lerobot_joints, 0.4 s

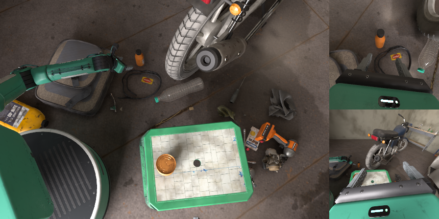R joints 65 60 -4 100 -76 81 -33, 555 -396 832, 65 72 -25, 75 -55 38, 110. L joints 16 39 -22 97 17 -68 43, 646 404 184, 59 17 -79, 30 -96 1, 71. Torso joints 58. Camera 485 -270 1362, 17 27 -95, 86 -51 1
{"right_j1.pos": 65.3, "right_j2.pos": 59.5, "right_j3.pos": -3.9, "right_j4.pos": 99.6, "right_j5.pos": -75.8, "right_j6.pos": 80.9, "right_j7.pos": -33.1, "right_grip.pos": 100, "left_j1.pos": 16.2, "left_j2.pos": 38.9, "left_j3.pos": -22.4, "left_j4.pos": 97.3, "left_j5.pos": 17.4, "left_j6.pos": -67.6, "left_j7.pos": 43.1, "left_grip.pos": 65, "t1.pos": 58.0}

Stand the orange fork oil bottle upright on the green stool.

{"right_j1.pos": 65.3, "right_j2.pos": 59.5, "right_j3.pos": -3.9, "right_j4.pos": 99.7, "right_j5.pos": -75.8, "right_j6.pos": 80.9, "right_j7.pos": -33.1, "right_grip.pos": 100, "left_j1.pos": 21.6, "left_j2.pos": 36.8, "left_j3.pos": -23.4, "left_j4.pos": 83.1, "left_j5.pos": 19.7, "left_j6.pos": -59.3, "left_j7.pos": 37.2, "left_grip.pos": 65, "t1.pos": 58.0}
